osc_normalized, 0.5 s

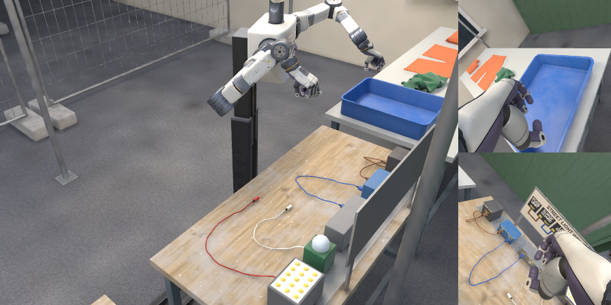R 314 -487 462, 1 2 -100, 100 -6 0, 5, tips 17 32 104, 19 61 104, 6 44 72, -10 40 65, -21 39 58. L 521 298 271, 5 -8 -100, -83 -56 0, 20, tips 16 -23 106, 17 -71 108, 6 -44 74, -10 -40 66, -21 -39 60. Base. Camera 574 -1915 1221, -31 76 -57, 93 36 -3

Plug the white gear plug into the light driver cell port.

[-0.048, -0.302, -0.759, 0.074, -0.014, -0.181, 0.70, 0.000, 0.000, 0.000, 0.000, 0.000, 0.000, 0.000, 0.000, 0.000, 0.000, 0.000, 0.000, 0.000, 0.000, 0.000, 0.000, 0.000, 0.000, 0.000, 0.000, 0.000, 0.58, 0.000, 0.000, 0.000, 0.000, 0.000, 0.000, 0.000, 0.000, 0.000, 0.000, 0.000, 0.000, 0.000, 0.000, 0.000, 0.000, 0.000, 0.000]
